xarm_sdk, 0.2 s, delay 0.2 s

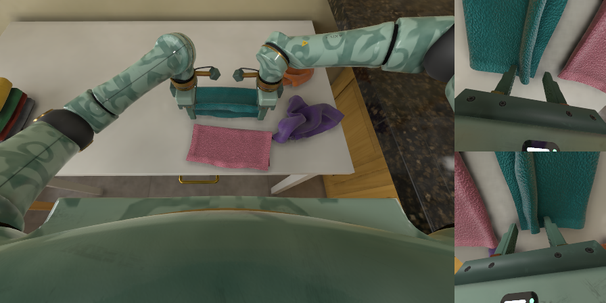R 489 -112 801, -1 0 -100, 100 0 -1, 50. L 491 117 803, -1 0 -100, -100 -1 1, 50. Base. Head 0 69. Camera 145 0 1291, 36 0 -93, 0 -100 0
right.set_servo_cartesian([488.8, -112.3, 801.2, -179.5, 0.2, 90.1])
right.set_gripper_position(383)
left.set_servo_cartesian([491.1, 116.6, 802.8, 179.5, -0.1, -89.6])
left.set_gripper_position(388)
base.move(0.0, 0.0, 0.0)
head.move(0.1, 68.8)

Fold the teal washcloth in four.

right.set_servo_cartesian([469.4, -112.2, 800.0, -179.2, 0.2, 90.1])
left.set_servo_cartesian([472.9, 116.9, 802.1, 179.1, -0.1, -89.6])
base.move(0.0, -0.1, 0.0)
